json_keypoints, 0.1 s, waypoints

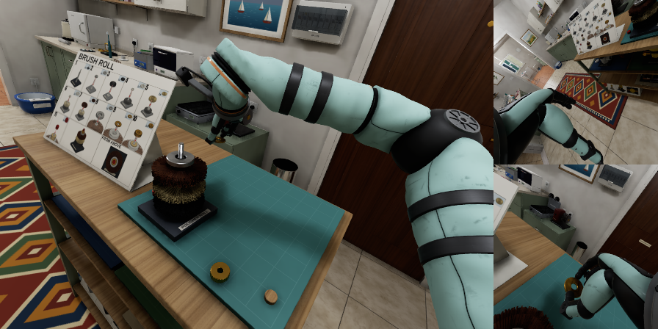R 655 -269 1036, 30 17 -94, 50 -87 0, 16, tips 14 19 91, 14 58 92, 5 38 52. L 343 319 1100, 0 0 -100, -100 0 0, 81, tips 13 10 103, 18 -89 104, 3 -90 105. Base. Head -33 14. Camera 242 -51 1240, 70 -53 -48, -52 -84 17
{"right": {"points": [618.9, -289.6, 1148.4, 646.0, -253.5, 1035.8, 663.9, -284.7, 1035.8], "thumb": [14.3, 19.1, 91.0], "index": [14.2, 57.8, 92.1], "middle": [5.1, 37.6, 52.5]}, "left": {"points": [342.7, 318.8, 1219.6, 292.6, 318.8, 1099.5, 393.2, 318.9, 1099.7], "thumb": [12.7, 10.3, 103.3], "index": [17.8, -89.0, 104.3], "middle": [3.5, -89.5, 105.3]}, "base": [0.0, 0.0, 0.000], "head": [-0.579, 0.239]}

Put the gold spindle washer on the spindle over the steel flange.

{"right": {"points": [612.8, -271.4, 1159.3, 643.8, -241.5, 1046.8, 654.4, -259.7, 1046.8], "thumb": [14.2, 21.1, 89.0], "index": [15.2, 53.9, 89.9], "middle": [5.0, 37.6, 52.4]}, "left": {"points": [342.7, 318.7, 1219.7, 292.5, 318.7, 1099.7, 393.1, 318.8, 1099.8]}, "base": [0.3, -0.3, 0.000]}
